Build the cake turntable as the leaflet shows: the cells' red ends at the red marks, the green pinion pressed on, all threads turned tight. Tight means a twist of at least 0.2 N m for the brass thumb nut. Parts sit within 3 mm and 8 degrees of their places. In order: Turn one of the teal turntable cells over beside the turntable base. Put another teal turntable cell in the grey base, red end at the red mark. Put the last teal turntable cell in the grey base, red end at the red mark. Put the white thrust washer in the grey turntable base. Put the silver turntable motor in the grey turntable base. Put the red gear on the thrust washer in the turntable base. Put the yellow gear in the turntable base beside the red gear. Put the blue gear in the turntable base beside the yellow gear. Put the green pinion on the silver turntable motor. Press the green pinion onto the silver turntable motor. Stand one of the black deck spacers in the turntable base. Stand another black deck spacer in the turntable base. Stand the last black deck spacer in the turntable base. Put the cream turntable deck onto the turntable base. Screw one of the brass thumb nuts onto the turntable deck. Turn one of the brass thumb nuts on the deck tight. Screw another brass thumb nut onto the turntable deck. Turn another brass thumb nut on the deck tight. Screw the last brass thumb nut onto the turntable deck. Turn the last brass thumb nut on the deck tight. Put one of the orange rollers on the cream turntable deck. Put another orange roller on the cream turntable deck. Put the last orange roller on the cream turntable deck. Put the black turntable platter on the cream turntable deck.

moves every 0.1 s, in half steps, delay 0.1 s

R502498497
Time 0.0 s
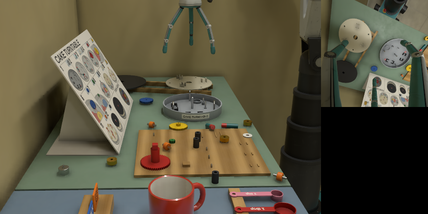C520 R531567586500600500486500401175t500404700i583548700m417548700e574433640

R501500498t500506500i495497500m505497500
R501502498t500512500i490494500m510494500
R501504498t500512500i490494500m510494500
Rt500511500i491495500m509495500
Rt500511500i490495500m510495500
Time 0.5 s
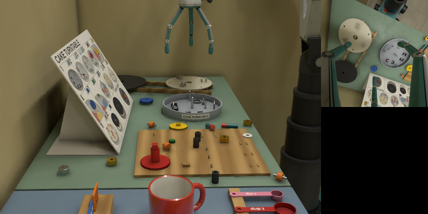C520 R531568586500600500486500401157t500415700i573542700m427542700e574434640

Rt500511500i491495500m509495500
Rt500511500i491495500m509495500
Rt500511500i491494500m509494500
Rt500511500i491494500m509494500
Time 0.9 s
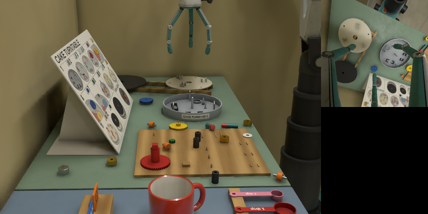C520 R531568586500600500486500401130t500430700i562536700m438536700e574434640

Rt500511500i490494500m510494500
R503496495t500511500i490495500m510495500
Rt500511500i490495500m510495500
Rt500512500i490494500m510494500
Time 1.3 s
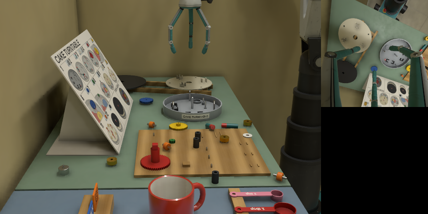C520 R531568586500600500486500401101t500444700i550529700m450529700e574434640

Rt500512500i490494500m510494500
Rt500512500i490494500m510494500
Rt500512500i489494500m511494500
Rt500512500i489494500m511494500
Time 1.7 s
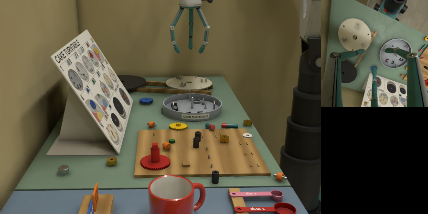C520 R531568586500600500486500401071t500460700i537521700m463521700e574434640

Rt500512500i489494500m511494500
Rt500506500i490494500m510494500
Rt500504500i495497500m505497500
Rt500504499i497498499m503498499 B499502500
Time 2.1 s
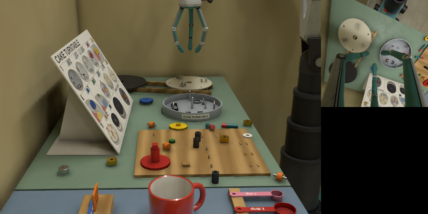C520 R531568586500600500486500401040t500475700i523514700m477514700e574434640

Rt500502500i499499500m501499500 B495510500
B488524500
B481538500
B476548500
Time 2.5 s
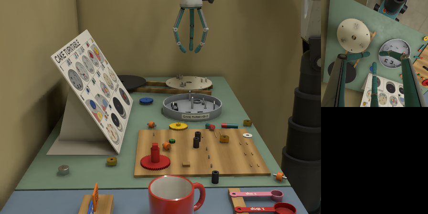C520 R533568584500600499486499401034t500477700i521512700m479512700e576434635

B473554500
B472555501
B473551501
B477543500
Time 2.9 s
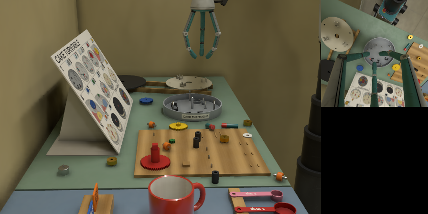C520 R540568558500600500486500401034t500477700i520512700m480512700e582434611

B483531500
B490518500
hold
hold
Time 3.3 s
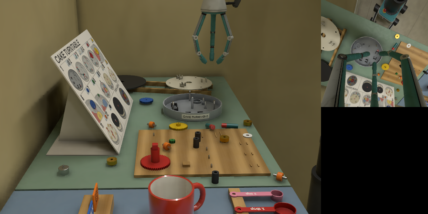C520 R546568542500600501486501401034t500477700i520512700m480512700e588434598

R504498509
hold
hold
hold
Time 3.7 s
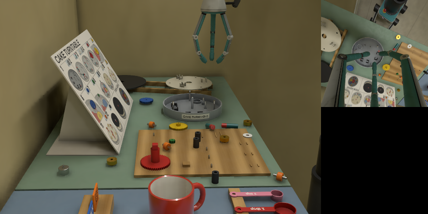C520 R546568545500600499486499401034t500477700i520512700m480512700e589434599

hold
hold
hold
hold
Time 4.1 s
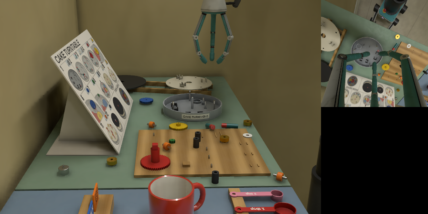C520 R546568544500600500486500401034t500477700i520512700m480512700e588434597

R499498478
R496498453500502500500
R491498415500504500500e477514441
R487498388500508500500e473518418
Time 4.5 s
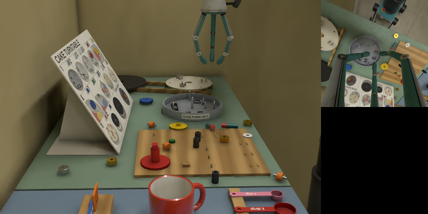C520 R545568540500600500485500401034t500477700i520512700m480512700e588434596

R485498368500512500500e471524402
R483498360500512500500e472530401
R484502358500514500500e471540402
R485508361500512500500e461560422
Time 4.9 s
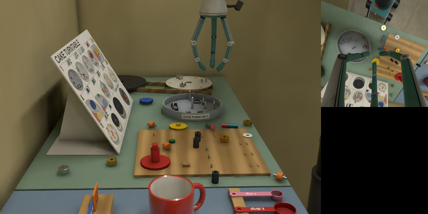C520 R542568518500600500479500402034t500477700i520512700m480512700e583438580

R487538379499512502500e445588448
R489566404499512502500e435610472
R494578442e441606489
R497570470499506502500e456586503
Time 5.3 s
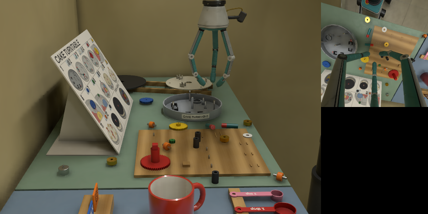C520 R540575499501600501472501404034t500477700i520512700m480512700e575450569

R503544488e474552508
hold
hold
hold
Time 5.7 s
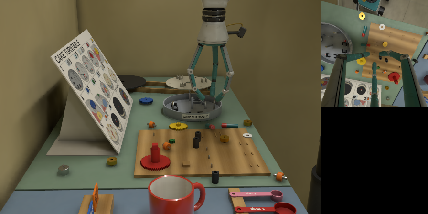C520 R539582496500600500470500404034t500477700i520512700m480512700e569461569

R503492511498508499500
R501484522494522499500
R500484531489550495500e506478544
R501490529484574492500e508474547
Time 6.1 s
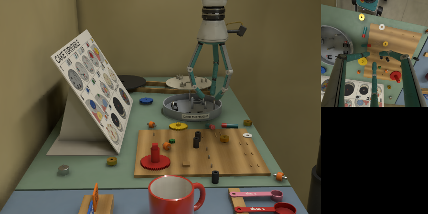C520 R540581498500600498464498407034t500477700i520512700m480512700e569461571

R502496527480592487500e508476547
R501498524479598485500e508478547
R501498524479600480500e508482547
R500504526480596478500e507486542
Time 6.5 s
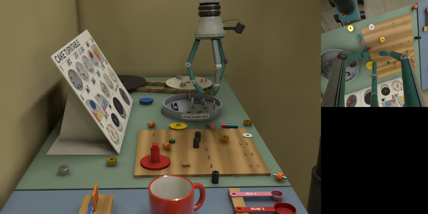C520 R540580502503599486422493438034t500477700i520512700m480512700e571456579

R502528534484576481500
R502558543490552486500
R504592540495526492500
R501610524e474554481
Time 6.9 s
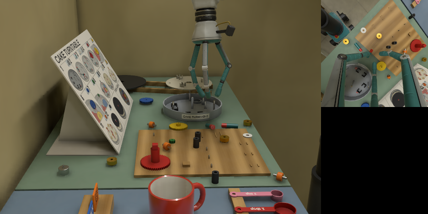C520 R540586508505597475403499476034t500477700i520512700m480512700e572454585

R504604509e474556470
R502580501e480546471
R503546499e489528484
Re494516491
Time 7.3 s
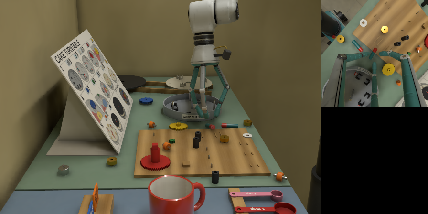C520 R540603510506597474402500479034t500477700i520512700m480512700e568463582

hold
hold
R501508494500498500500
R502518489501496498500
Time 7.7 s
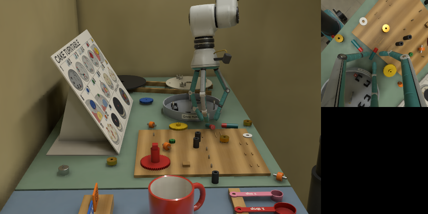C520 R540604510505597475402500479034t500477700i520512700m480512700e567464581

R503526488
R503526488
R502518492
hold
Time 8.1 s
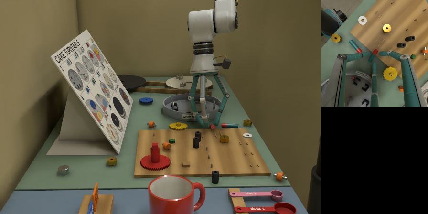C520 R540608509507597475403501477034t500477700i520512700m480512700e566468580

hold
hold
R502500497t500504500i497498500m503498500
R502502497t500506500i495497500m505497500
Rt500506500i495497500m505497500
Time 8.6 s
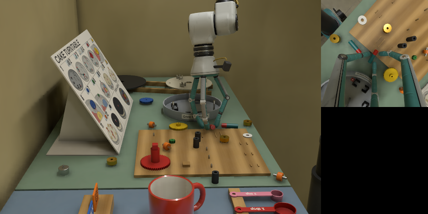C520 R540609509507597475403501477030t500479700i519511700m481511700e566469579

Rt500506500i495497500m505497500
Rt500506500i495497500m505497500
Rt500501500i495497500m505497500
Rt500503499i498498499m502498499
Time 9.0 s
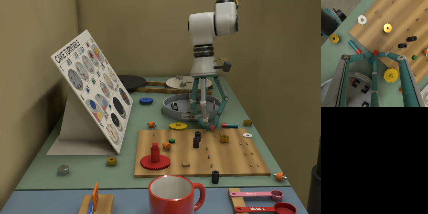C520 R540610509507597475403501477018t500484701i513508700m487508700e565469579

Rt500508497i493495497m507495497
Rt500514495i488492494m512492494
Rt500515495i485490494m515490494
Ri489491495m511491495
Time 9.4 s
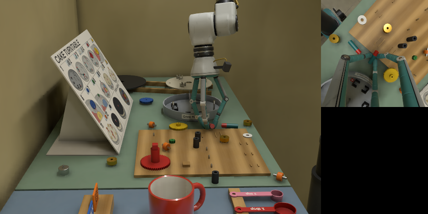C520 R540610509507597475403501477009t500486699i506507698m494507698e565469579

Rt500508498i491495497m509494497
Rt500508498i490495497
Rt500505498i493496497m507496497
Rt500496500i502502500m498501500
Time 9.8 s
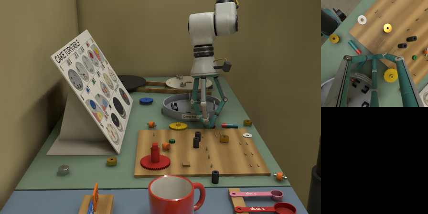C520 R540610509507597475403501477000t500494697i504502697m495503697e565469579

Rt500485502i513508502m487507502
Rt500483502i516510502m484510502
Rm487508502
Ri506503501
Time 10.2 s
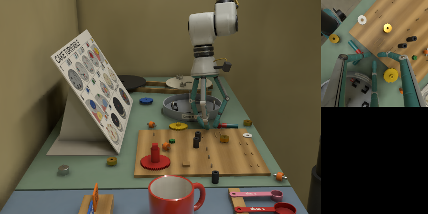C520 R540610509507597475403501477029t500478699i518511699m482510699e565469579

hold
hold
hold
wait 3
R501490498502502501500
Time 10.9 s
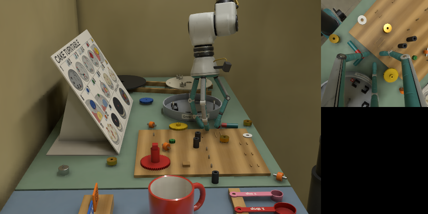C520 R540610509507597475403501477035t500476699i521512700m479512699e565469579

R501476498e507482497
R501466506512514500500e512468484
R503466514528532501500e514466469
R501474522538544503500e512474461
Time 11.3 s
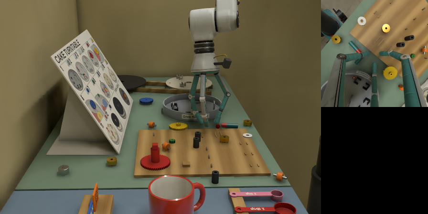C520 R540606509505597478402501481035t500476699i521512700m479512699e567466577

R501484524542548505500e506492464
R498490522532538506500e502502478
hold
hold
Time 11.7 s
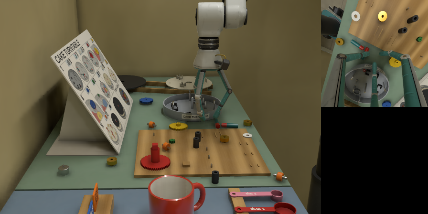C520 R540604515500600498400501507035t500476699i521512700m479512699e568463571

hold
hold
R515490495500494500500t500502500i497499500m502499500e496504514
R528484493500484500500t500504499i494497498m506497498e492510532
R535484493500456500500t500517495i478488492m522487492e485526554
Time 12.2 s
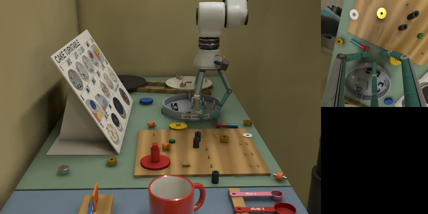C520 R540604515500600500400500508035t500476699i521512700m479512699e568463571

R534490495500430500500t500501500i499499500m501499500e485532552
R529496495500410500500t500510497i487492496m512493496
R528498493502404501500t500493503i510506504m489506504
R529498492502402501500t500495502m493504503
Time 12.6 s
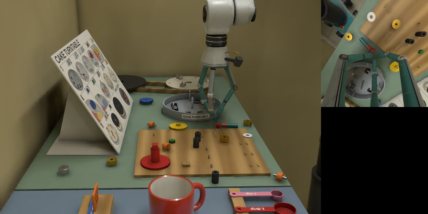C520 R545602515500600500402500481013t500485697i510506697m490506697e566467579

R529498492500400500500e496510510
R528498493500400500500i504502501
R526500495500402500500
R530500493500402500500
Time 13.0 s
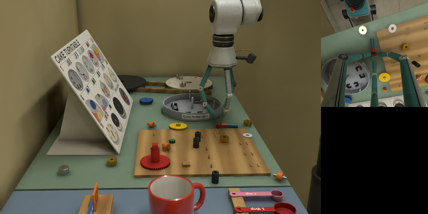C520 R549602514500600500434500425026t500480699i516510699m483510700e566468581

R535502493500410500500e498506499
R533512492500436500500e498508492
R530524493502466501500e497510486
R519522493
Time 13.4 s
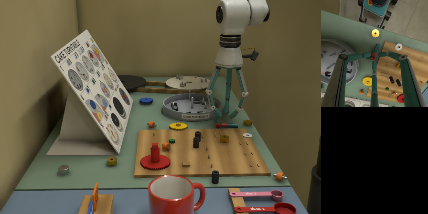C520 R554602513499600500480500402026t500480699i517510699m483510700e565469582

R509514496
hold
hold
hold
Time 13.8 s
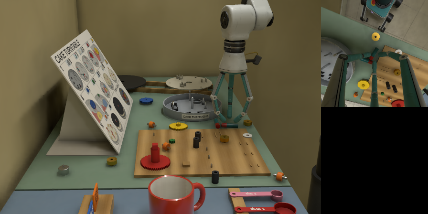C520 R557605512499600500485500401026t500480699i517510699m483510700e565471580

R501508498499500497500
R501520498
R501528498
R501528498
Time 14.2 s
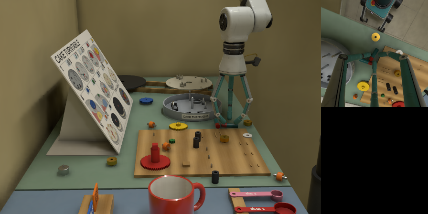C520 R557608513500600500485500401026t500480699i517510699m483510700e564472580

hold
R503508499
hold
hold
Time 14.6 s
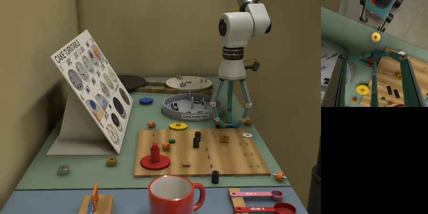C520 R557611513500600500485500401026t500480699i517510699m483510700e564475580

hold
R502500497t500502500i498499500m503499500
R502502497t500504500i496498500m504497500
Rt500504500m504497500
R501502498t500504500i496498500m504497500
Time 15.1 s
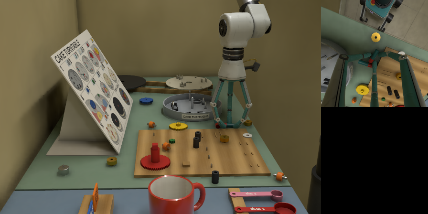C520 R557611513500600500485500401022t500482699i515509699m485509700e564476580

Rt500499500i496497500m501500500
Rt500499500
Ri496497500m499500500
Ri496497500
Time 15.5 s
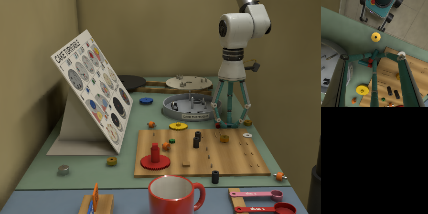C520 R557611513500600500485500401018t500482700i511507699m487508700e564476580

Rt500504499i497497499m505497499
Rt500509497i492495496m511493496
Rt500514495i487492493m516490493
Ri488491494m511492495
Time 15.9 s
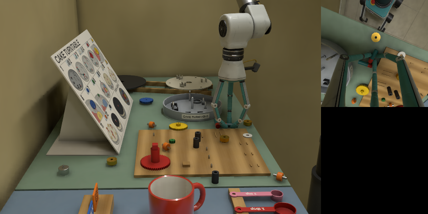C520 R557611513500600500485500401012t500483699i508506699m491506699e564476580

Rt500513496i490491495m510492495
R502496497
hold
hold
